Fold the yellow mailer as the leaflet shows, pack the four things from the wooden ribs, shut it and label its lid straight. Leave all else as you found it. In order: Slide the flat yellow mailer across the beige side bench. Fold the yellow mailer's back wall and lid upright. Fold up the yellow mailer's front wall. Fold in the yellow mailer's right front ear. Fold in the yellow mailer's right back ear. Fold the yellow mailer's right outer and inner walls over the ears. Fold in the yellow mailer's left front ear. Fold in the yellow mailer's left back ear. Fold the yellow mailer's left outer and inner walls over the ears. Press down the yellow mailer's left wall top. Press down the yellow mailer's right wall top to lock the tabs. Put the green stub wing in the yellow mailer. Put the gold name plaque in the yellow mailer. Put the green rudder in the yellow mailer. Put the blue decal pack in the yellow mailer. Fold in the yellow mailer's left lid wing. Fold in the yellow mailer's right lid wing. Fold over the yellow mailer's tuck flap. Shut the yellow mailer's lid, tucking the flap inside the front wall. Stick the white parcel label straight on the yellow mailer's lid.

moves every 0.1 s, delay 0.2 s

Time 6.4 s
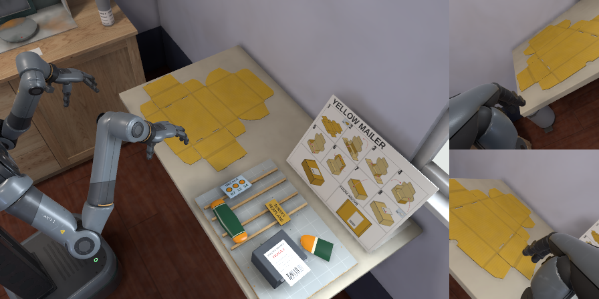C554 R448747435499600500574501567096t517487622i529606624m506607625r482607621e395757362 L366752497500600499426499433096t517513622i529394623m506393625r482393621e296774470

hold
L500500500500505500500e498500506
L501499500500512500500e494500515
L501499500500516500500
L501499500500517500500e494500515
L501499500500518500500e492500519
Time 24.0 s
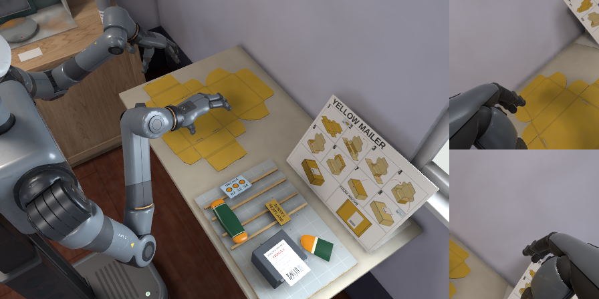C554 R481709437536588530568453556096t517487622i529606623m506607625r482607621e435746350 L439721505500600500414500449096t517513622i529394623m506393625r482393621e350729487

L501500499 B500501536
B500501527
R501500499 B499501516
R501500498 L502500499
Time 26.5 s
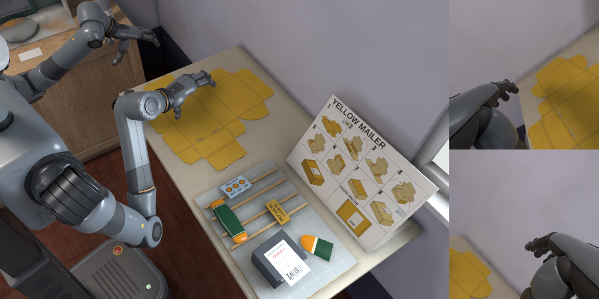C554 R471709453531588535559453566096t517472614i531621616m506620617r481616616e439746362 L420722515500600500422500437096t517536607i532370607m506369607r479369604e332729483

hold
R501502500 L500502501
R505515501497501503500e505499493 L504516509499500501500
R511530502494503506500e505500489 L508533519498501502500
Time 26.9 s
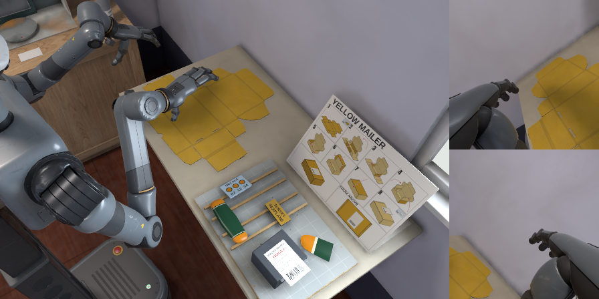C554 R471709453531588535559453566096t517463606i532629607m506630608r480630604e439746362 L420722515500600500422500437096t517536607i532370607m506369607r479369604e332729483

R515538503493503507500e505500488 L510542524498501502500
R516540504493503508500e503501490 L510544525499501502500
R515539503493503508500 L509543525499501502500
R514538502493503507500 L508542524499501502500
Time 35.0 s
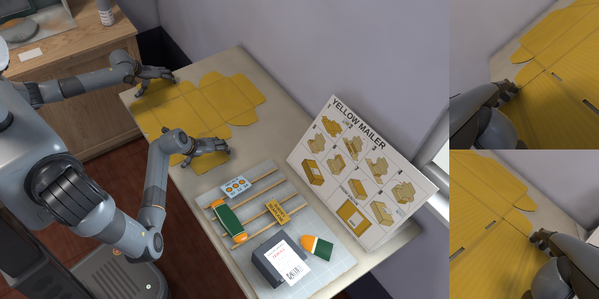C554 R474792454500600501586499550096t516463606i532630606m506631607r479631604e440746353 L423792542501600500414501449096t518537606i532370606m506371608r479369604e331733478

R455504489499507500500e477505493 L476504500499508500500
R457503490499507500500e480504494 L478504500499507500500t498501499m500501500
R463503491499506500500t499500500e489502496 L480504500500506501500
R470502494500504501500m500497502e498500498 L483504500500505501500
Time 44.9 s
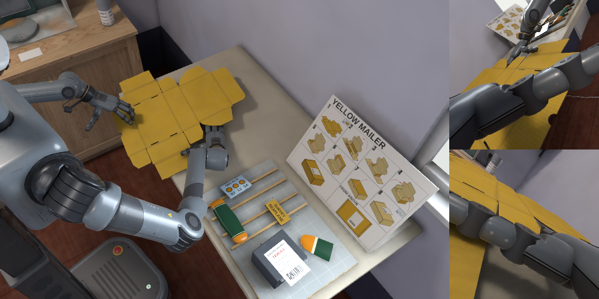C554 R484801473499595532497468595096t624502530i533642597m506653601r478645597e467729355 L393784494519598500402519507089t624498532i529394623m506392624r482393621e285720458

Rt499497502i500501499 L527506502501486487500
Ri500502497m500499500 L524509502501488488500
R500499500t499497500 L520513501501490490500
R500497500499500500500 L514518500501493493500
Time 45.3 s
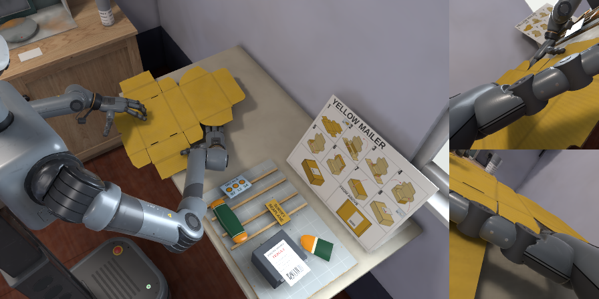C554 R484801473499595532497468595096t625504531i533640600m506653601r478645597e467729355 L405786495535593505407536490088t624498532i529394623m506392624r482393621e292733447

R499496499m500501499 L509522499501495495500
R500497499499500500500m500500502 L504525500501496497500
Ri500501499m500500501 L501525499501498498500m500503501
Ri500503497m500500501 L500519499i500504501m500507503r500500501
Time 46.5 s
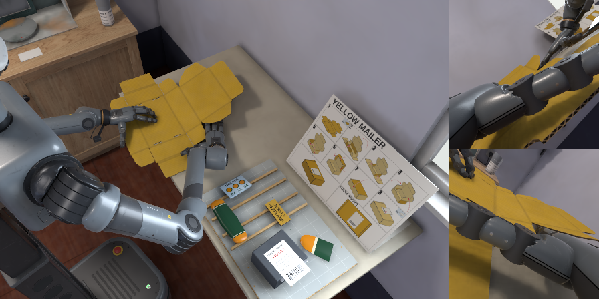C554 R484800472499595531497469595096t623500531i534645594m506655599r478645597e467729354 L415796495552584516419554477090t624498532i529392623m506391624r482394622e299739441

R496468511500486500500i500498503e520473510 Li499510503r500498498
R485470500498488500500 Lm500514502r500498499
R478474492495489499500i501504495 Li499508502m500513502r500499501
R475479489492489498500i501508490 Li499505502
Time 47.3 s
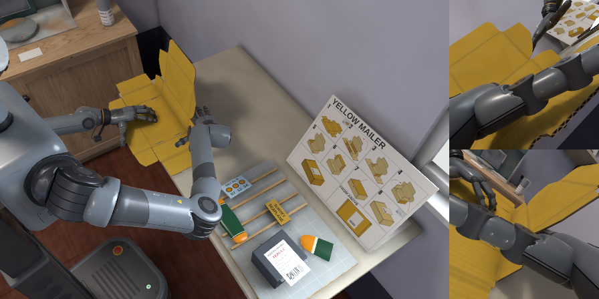C554 R474781472494598519468480593096t623500531i533644595m506653601r478645596e480712357 L415796496552584516420555477090t624498532i529392623m506391624r482393621e299739441

R485491492482499493500i500498503 Li499507502
R485492493483500493500i499496506 Li499510504m500513503r500502501
R486493494483499493500i499492510 Li499514504m500514502r500503501
R486494495482499493500i499492510 Li499508503m500515502r500504502
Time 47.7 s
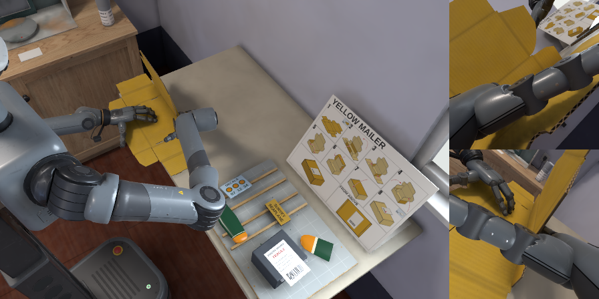C554 R467776467502600494464506593096t623500531i534648590m506653601r478645596e483707362 L415796496552584516419554477092t624498532i529390622m506389624r482392621e299739441

R487495496481500493500i499490511 Li499507502m500515502r500504502
R488495497482500493500i499490510e496487531 Li499506502m500515502r500504501
R489496499483499493500i499493506
R491499501485499494500i500498502 Lm500514502r500503500
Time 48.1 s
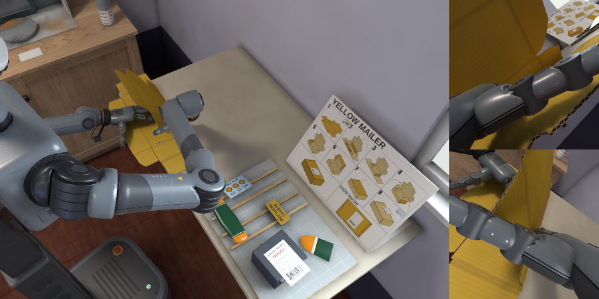C554 R461773464511595470466532588096t623500531i533642598m506653601r478645596e482703372 L415796496552584516419554477091t624498532i529391622m506390624r482393622e299739441

R493507501490499496500i500503496 Lr500503500
R495515499493499498500i501508492
R496521499494498499500i501509489 Lm500513503r500502500
R495522499494498499500i501507490 Lm500512503
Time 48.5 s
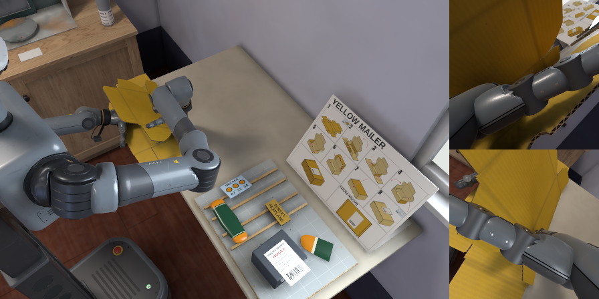C554 R458771464519586453470551581096t623500531i533638601m506653601r478645596e480700383 L415796496552584516419554477091t624498532i529391622m506390623r482393621e299739441

R493517500494497499500i500503495 L497513498r500501501
R494513499i501504494 Lm500511503r500501501
Lm500512503r500501502
hold
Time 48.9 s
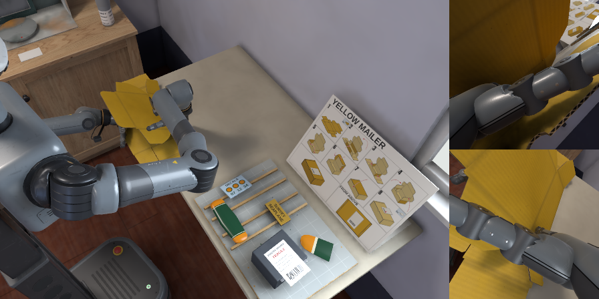C554 R458774464518586452472551581096t623500531i534647591m506653601r478645596e479701383 L415796496552584516419554477091t624498532i529391622m506390623r482393620e299739441

Ri500499500 Lm500513503
Ri499496506
Ri499494509 Lm500514502r500503500
Ri499494508 Lm500515502r500500499
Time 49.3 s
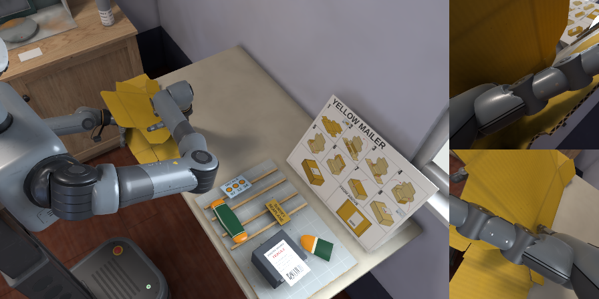C554 R459775463518586452472551581096t623500531i534650586m506653601r478645596e479702383 L415796496552584516419554477091t624498532i529391622m506390624r482392622e299739441

Ri499495507 L498513498i499506502r500498498
Ri500497505 Lr500499498
Ri500499501
R496511496i500500499 Lm500514502r500501500
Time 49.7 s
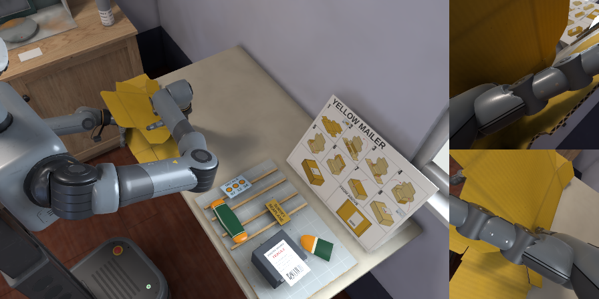C554 R458774464518586453472550582096t623500531i534647592m506653601r478645596e479701384 L415796496552584516419554477091t624498532i529391622m506390623r482392621e299739441

Ri500498502 Lr500501501
Ri499492510
Ri499491512 Lm500513503r500501501
Lm500512503r500502502
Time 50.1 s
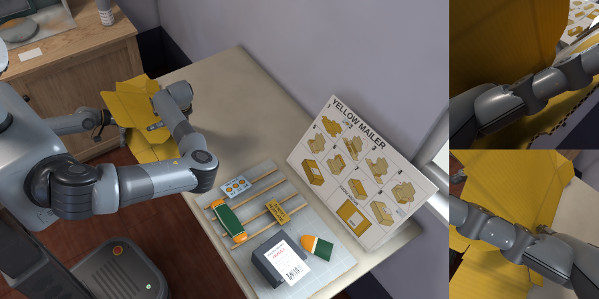C554 R458775464517586453472551582096t623500531i534649587m506653601r478645596e479702383 L415796496551584516419554477092t624498532i529390622m506390623r482392620e299739441

Ri499490511 Lm500511503
Ri499490511 Lr500504503
Ri499490511 Lm500511503
Ri499492510 Lr501506502
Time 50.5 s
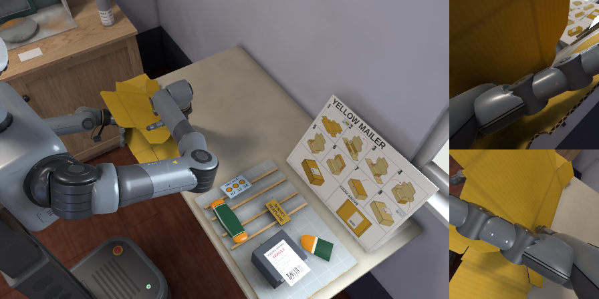C554 R458774464517586453472550582096t623500531i534647590m506653601r478645596e479702383 L415797496552584516419554477092t624498532i529390622m506389623r482392621e299739441

Ri499494508 Lm500511503r500504500
Ri499495507 Lm500512503r500500499
Lr500498498
Ri499494508 Lm500513503r500499498
Ri499493509
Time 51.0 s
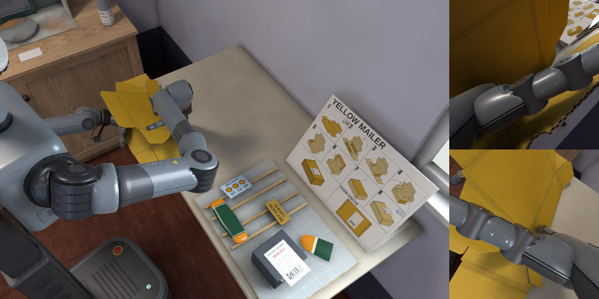C554 R458774464517586453472550582096t623500531i534647590m506653601r478646596e479702383 L415796496551584516419554477092t624498532i529390622m506389623r482392621e299739441

Ri499491511 Lm500514503r500502500
Lm500515502r500502501
R497507497494496499500i499490511
R503497497499496501500i499490511 Lr500501501
R509490498504496502500i499490511 Lr500502502
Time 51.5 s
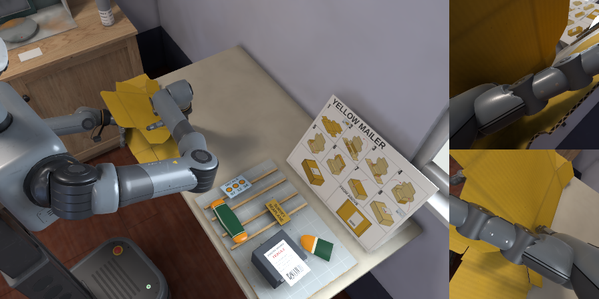C554 R458774464517586453472550582096t623500531i534648590m506653601r478646596e479702383 L415796496552584516419554477092t624498532i529390622m506389623r482392620e299739441

R516492501509496504500i499493508 Lm500513503r500504503
R519499504512497505500i499496505 Lm500512503
R520506506514499506500i500497504 Lm500511503r500505502
R519510507515500506500i500499501 Lm500511503
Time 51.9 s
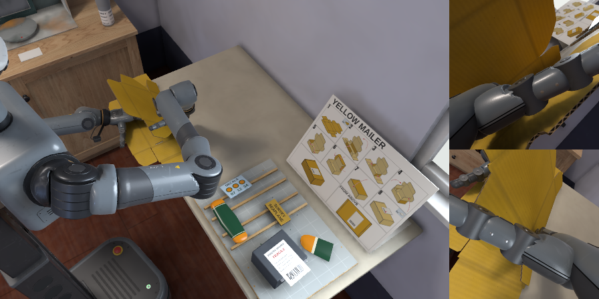C554 R461771464515591462468541585096t623500531i533639600m506653601r478646596e482701377 L414796496552584516419554477092t624498532i529390622m506390623r482392621e299739441

R518513507515500506500i501504496 Lr501505501
R517516507515500506500i501509490 Lm500511503r500503500
R516519508515502506500i501510488 Lm500512503r500501499
R513518507514503505500i501504495r500501498
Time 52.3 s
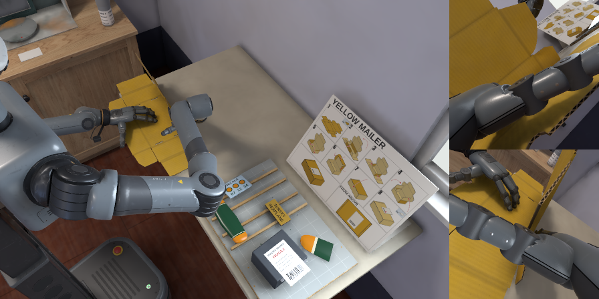C554 R468775467507598483464518592096t623500531i533638602m506653601r478646595e483705367 L414796496552584516419554477092t624498532i529390622m506390623r482393622e299739441

R508511504508502503500i500499501 Lr500501499
Ri500497504 Lr500502500
Rr500503496 Lm500513503
Lr500502502
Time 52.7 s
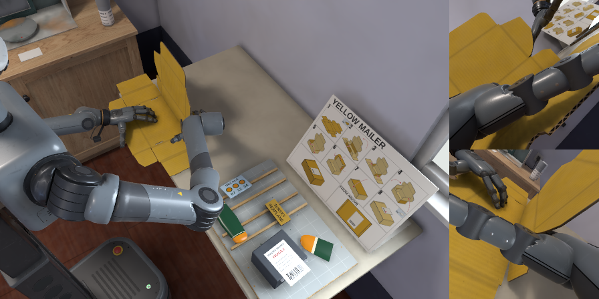C554 R473781470499600502467498594096t623500531i534645593m506653601r478645597e481710361 L414796496552584516419554477092t624498532i529390622m506389623r482392620e299739441

Ri500499501 Lm500514503r500504503
Ri500499501r500501498 Lr501505503
R501502502i500498502 Lm500514502
R501503502 Lm500515502
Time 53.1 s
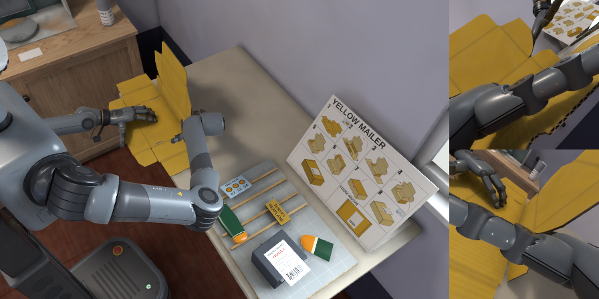C554 R473781470500600502467498594096t623500531i533643596m506653601r478646595e481710361 L414796496552584516419554477092t624498532i529390622m506389623r482393621e299739441

Rr500503496 Lr500504501
Ri500501499 Lr500503500
Lm500514502r500502499
Rr500502498 Lm500513502r500501499
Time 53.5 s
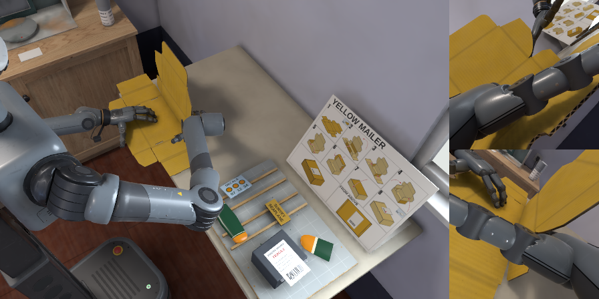C554 R473782470500600502467498594096t623500531i533641598m506653601r478644597e481710362 L415796496552584516419554477091t624498532i529391622m506390623r482394622e299739441

R504508504504502502500 Lm500513503
R509517507510505504500r500500499 Lm500512503r500500499
R509516506510505503500r500498502 Lm500511503r500500501
Rr500497503
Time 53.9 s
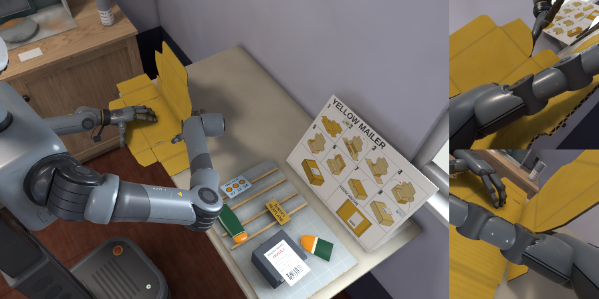C554 R474783471499600504468495595096t623500531i533642597m506653601r478647594e481711361 L415796496552584516419554477091t624498532i529391622m506390623r482393620e299739441

Lr500504503
Lm500511503
Lr500504503
R500501503501497501500 Lm500512503r500505502
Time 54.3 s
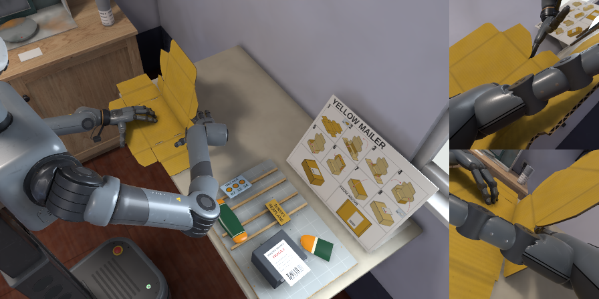C554 R476786472497599514472486595096t623500531i533642597m506653601r478644596e479715359 L414796496552584516419554477092t624498532i529390622m506389623r482392621e299739441

R500501507505493503500
R497497508504491502500e503493508 Lm500513503r500502499
R493490502497492499500e507486508 Lm500514503r500498498
R490485496490494496500 Lm500514502r500497497
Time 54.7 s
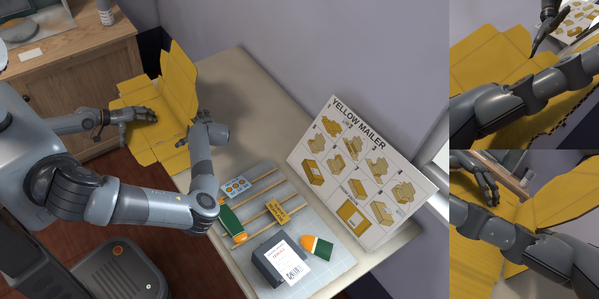C554 R475786473494598517468482593096t623500531i533642597m506653601r478644597e479714361 L414796496552584516419554477091t624498532i529391622m506390624r482393622e299739441

R488484493486497494500 Lm500515502r500499498
R487485492484498493500i500501499 Lr500501500
R487487493484499492500
R487488495484500492500 Lm500514502r500501502
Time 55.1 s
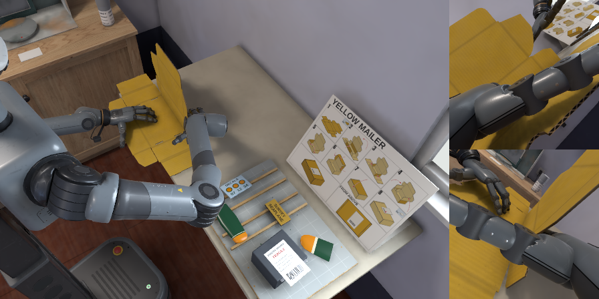C554 R471781472498600505459494591096t623500531i533642597m506653601r478644597e482708364 L415796496552584516419554477091t624498532i529390622m506390623r482391619e299739441

R487490495484500493500i500501499 Lm500513503r500501501
R487491496483500493500
R486492498483500492500 Lm500512503r500502501
R487494499484499492500i500499500 Lr500503501
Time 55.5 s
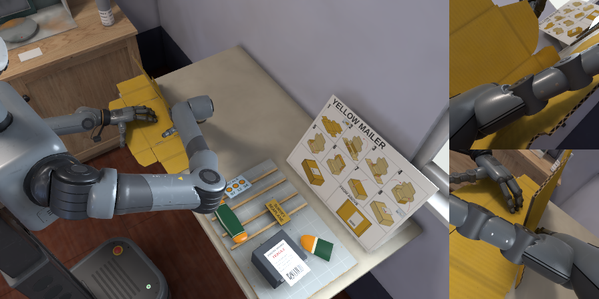C554 R466775468509598481460521589096t623500531i533643596m506653601r478644597e483702370 L415796496552584516419554477091t624498532i529390622m506390623r482392621e299739441

R489496500485499493500i500500499 Lm500511503r500504502
R491501501487500494500 Lr500505502
R494507502491500496500i500499501 Lr501506502
R497513501494499498500i500498503
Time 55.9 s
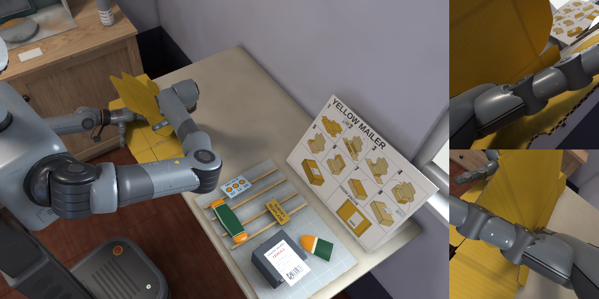C554 R461771466519589458463546581096t623500531i533643595m506653601r478644597e481698382 L415796496552584516419554477092t624498532i529390622m506389623r482392621e299739441

R498518500496499499500i499496505 Lr501506501
R498518500i499496505 Lm500512503r500505500
R498516499i499496505 Lr500504500
Lm500512503
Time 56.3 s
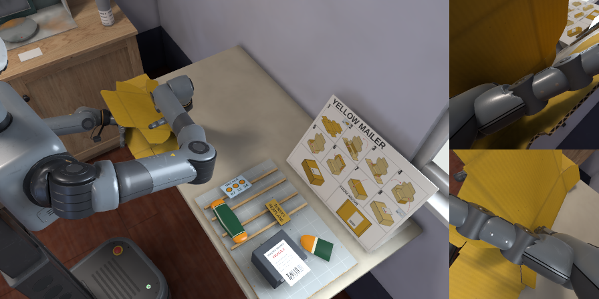C554 R460773466522585452466553578096t623500531i534645593m506653601r478644597e478698387 L415796496552584516419554477091t624498532i529390622m506390623r482393621e299739441

R498512498493498498500 Lr500503501
R497511498i499496506 Lm500513503r500502501
L498513499r500501502
Ri499493508
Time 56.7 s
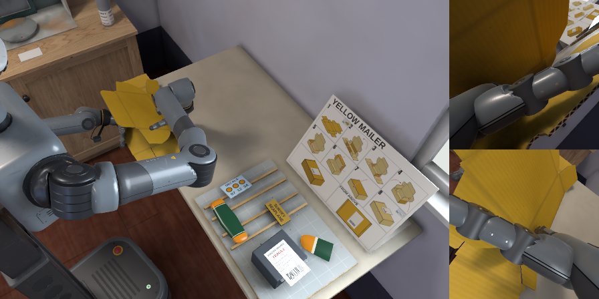C554 R460775466520586454466550579096t623500531i534646592m506653601r478644597e478699386 L415796496552584516419554477091t624498532i529391622m506390624r482394621e299739441

Lm500514502
Ri499495506 L499513499
Ri499493508 Lm500515502r500502500
Ri499491510 Lr500501499
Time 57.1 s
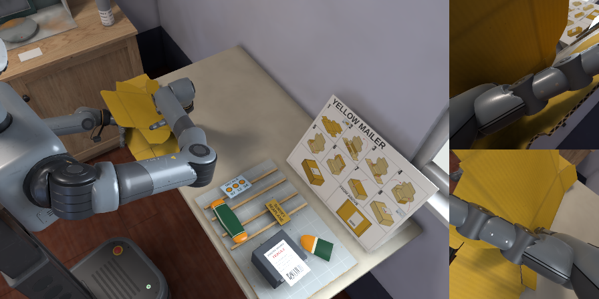C554 R460775467520586454466550580096t623500531i534645593m506653601r478644597e478699386 L414796496552584516419554477091t624498532i529391622m506390624r482393622e299739441

Ri499490511 Lr500499498
Lm500514502
Ri499490511 Lm500513503r500500499
Lr500501500
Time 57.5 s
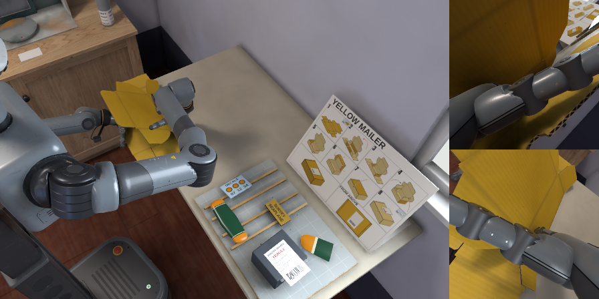C554 R460775467520586454466550580096t623500531i534645594m506653601r478644597e478699386 L415796496552584516419554477091t624498532i529391622m506390623r482393621e299739441

Lm500512503r500501501
Ri499492508
Ri499494507 Lm500512503
Ri499494506 Lr500502502
hold
Ri499495505 Lm500512503r500503502
Ri499493508 Lr500504502
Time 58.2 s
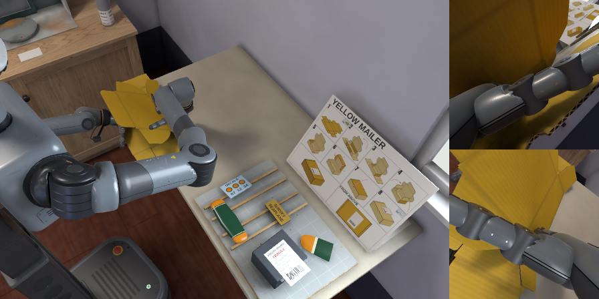C554 R459775467520587454466550580096t623500531i534644595m506653601r478644597e478699386 L414796496552584516419554477092t624498532i529390622m506389623r482392621e299739441

Ri499490510 Lr500504501
Lm500513503r500504500
Ri499490511 Lr500500499
Ri499491509 Lr500500498
Ri499493508
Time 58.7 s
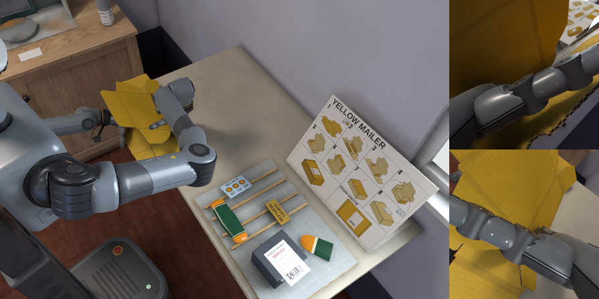C554 R459774467520587454467550580096t623500531i534644594m506653601r478644597e478699386 L415796496552584516419554477091t624498532i529391622m506390624r482393621e299739441

Ri499492509 Lm500514502r500501499
Ri499494508 Lr500501501
Ri499493508
Ri499491510
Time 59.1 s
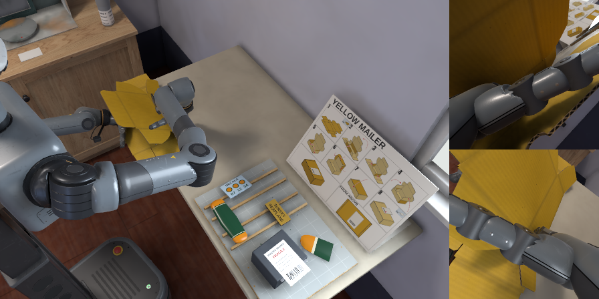C554 R459775467520587454467550580096t623500531i534644594m506653601r478644597e478699386 L415796496552584516419554477091t624498532i529391622m506390623r482393620e299739441

Ri499495506 Lm500513503r500501502
Lm500512503r500502502
Ri500497504 Lr500502502
Ri500498502 Lm500512503r500503501
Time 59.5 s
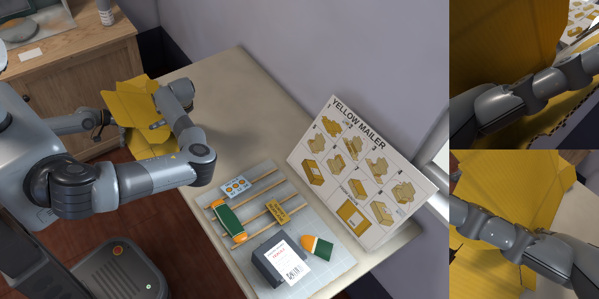C554 R460775467520586454467550580096t623500531i534645594m506653601r478644597e478699386 L415796496552584516419554477091t624498532i529391622m506390623r482393621e299739441

Ri500500499
Ri500503495 Lr500503500
Ri501504494 Lr500502499
Lr500501499
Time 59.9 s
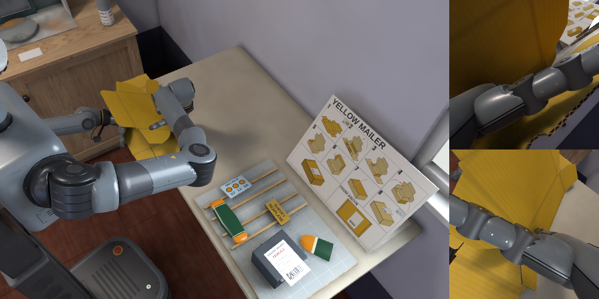C554 R460775467520586453467551579096t623500531i534645593m506653601r478644597e478699387 L415796496552584516419554477091t624498532i529391622m506390623r482393622e299739441

Ri501504494 Lr500501499
R499504500497497499500i500504494 Lr500501500
R504493501501497502500i500503495 Lr500501501
R506487503504497503500i500500499 Lm500513503r500501502
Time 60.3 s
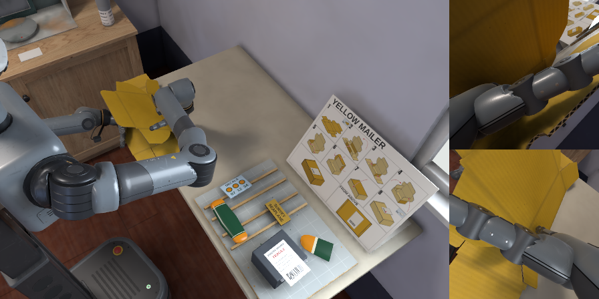C554 R460775466521586453467551579096t623500531i534649589m506653601r478644597e478699386 L415796496552584516419554477091t624498532i529391622m506390623r482393620e299739441

R506491502i500497504 Lr500504503
Ri499495507 Lr500504503
Ri499496505
Ri500499501 Lm500514502r500504501
